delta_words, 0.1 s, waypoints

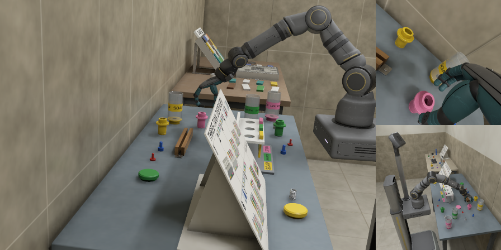R 97 437 1740, 1 100 0, -96 1 30, 51, tips 13 8 104, 20 71 105, 5 71 106. Base. Camera 539, 2 29 96, 100 -6 0

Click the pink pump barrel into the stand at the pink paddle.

R left 14 down 21 away 17 tipaway 0 open 1t500500500i500500500m500500500 B501499500
